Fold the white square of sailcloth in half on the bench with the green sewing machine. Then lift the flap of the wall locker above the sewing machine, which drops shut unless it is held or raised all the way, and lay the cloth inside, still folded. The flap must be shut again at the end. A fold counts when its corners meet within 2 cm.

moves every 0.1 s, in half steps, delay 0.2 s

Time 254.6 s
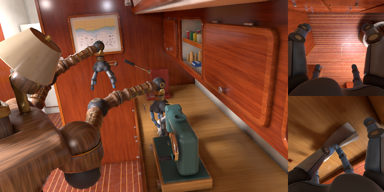C520 R515675582499600499400499495000t500495681i616500677m500513680r381500676e431612521 L416619658500600500576500435195t500610679i610500679m500390679r390500679e341582592

Rr502500501
hold
Rt500530479i501500500m500458468r499500500
Rt500513489i511500495m500476482r489500494
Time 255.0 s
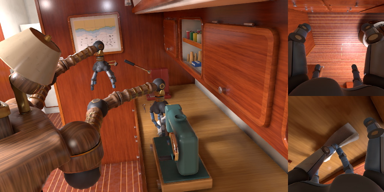C520 R515676582500600500400500495000t500495681i616500677m500513680r384500677e430613521 L416619658500600500576500435195t500610679i610500679m500390679r390500679e341582592

R499498496t500488498i520500488m500503495r476500486
Rt500476498i526500482m500516499r478500486
Rt500475500i518500487m500520501r484500489
R500498497t500484500i512500491m500516503r490500492
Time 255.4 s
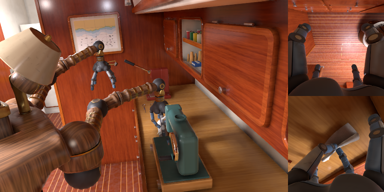C520 R515676582500600500400500495022t500479678i638500663m500520677r362500664e430613521 L416619658500600500576500435195t500610679i610500679m500390679r390500679e341582592

Rt500496500i504500497m500506501
Ri502500499
hold
hold
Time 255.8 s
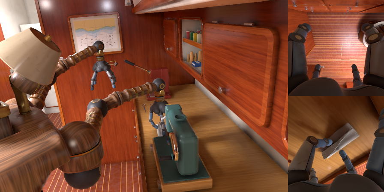C520 R515676582500600500400500495041t500470679i646500658m500530679r355500659e430613521 L416619658500600500576500435195t500610679i610500679m500390679r390500679e341582592

R500482497
R500464497
R500450497e518486501
R502442499
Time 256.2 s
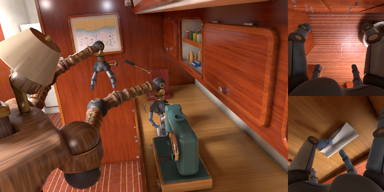C520 R515672582500600500400500495041t500470679i646500658m500530679r355500659e430611521 L416619658500600500576500435195t500610679i610500679m500390679r390500679e341582592

R504426505500498500500
R503414510
R503412510500496500500
R503420508
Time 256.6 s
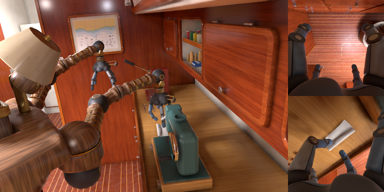C520 R516657584500600500400500494041t500470679i646500658m500530679r355500659e434604520 L416619658500600500576500435195t500610679i610500679m500390679r390500679e341581592

R502438506501498502500
R501460504501498502500
R502482499
R500494497
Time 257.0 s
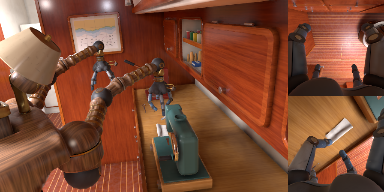C520 R516643586500600500400500492041t500470679i646500658m500530679r355500659e439596519 L416619658500600500576500435195t500610679i610500679m500390679r390500679e341581592

hold
hold
R497486490503504495500t500497500m500503500
R492474483505510491500
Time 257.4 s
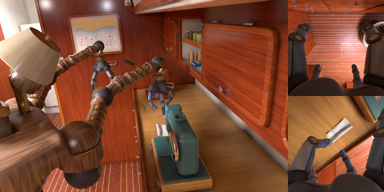C520 R516643586500600500400500492041t500470679i646500658m500530679r355500659e440596519 L416619658500600500576500435195t500610679i610500679m500390679r390500679e341581592

R485458474508518484500
R484448467510522477500
R483442465510524474500
R483440465510526474500
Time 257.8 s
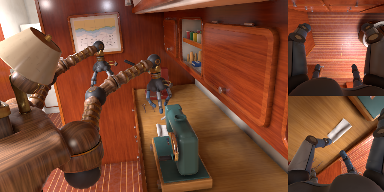C520 R514633581514599506401514507046t500467679i646500658m500533679r355500659e426594518 L415619658500600499576500435195t500610679i610500679m500390679r390500679e341581592

R483440465510528474500
R483440465510526474500
R483442465509526473500
R484442464509526473500
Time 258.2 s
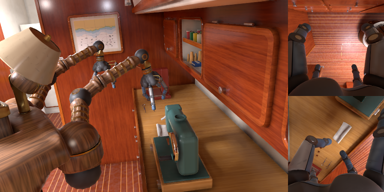C520 R511620574534593510409530528047t500467679i646500658m500533679r355500659e408595514 L416619658500600499576500435195t500610679i610500679m500390679r390500679e342581592

R484442464510526474500
R486442463511526476500
R492444458513526474500
R498444448514526476500
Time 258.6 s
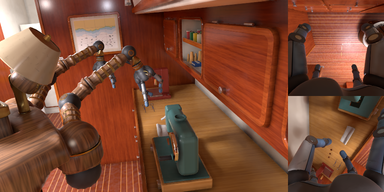C520 R508609568551586510421541546047t500467679i646500658m500533679r355500659e396600512 L416619658500600499576500435195t500610679i610500679m500390679r390500679e342581592

R503446442517524476500e473538495
R511446436520522477500e476540496
R517448428523520477500e483538498
R523450423523520477500e485532497
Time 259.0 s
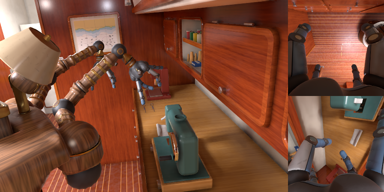C520 R509596556567574511439546565047t500467679i646500658m500533679r355500659e389607510 L416619658500600499576500435195t500610679i610500679m500390679r390500679e342581592

R528454417525518477500e488528497
R532456414527516479500e496528501
R535454412527516479500
R535454412527518479500
